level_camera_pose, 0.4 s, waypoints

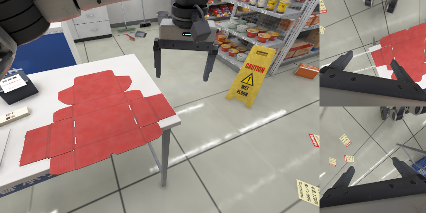R 475 238 163, 0 100 0, -99 0 14, 110. L 57 222 340, 0 100 0, -99 0 14, 110. Base. Head 8 45. Camera 1267, 0 71 71, 100 0 0
R619560291500600500401500514110 L514556335500600500401500514110 B500500500 E500500

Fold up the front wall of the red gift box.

R619559291500600500401500514110 L514555335 B510502638 E499500
